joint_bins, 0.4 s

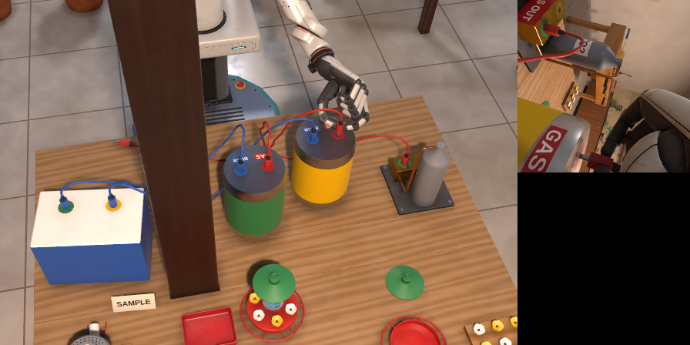R joints -31 21 110 -154 33 72, 753 282 269, 84 -38 -39, 43 90 5, 4, tips 25 49 154, 25 84 157, 9 64 89, -14 61 79, -32 60 72. Torso joints 459. Base. Camera 1821 -163 1563, -59 13 -79, 19 98 1

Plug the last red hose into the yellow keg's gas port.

128 127 128 130 126 127 16 127 114 134 126 142 134 128 128 128 128 128 128 128 128 128 128 128 128 128
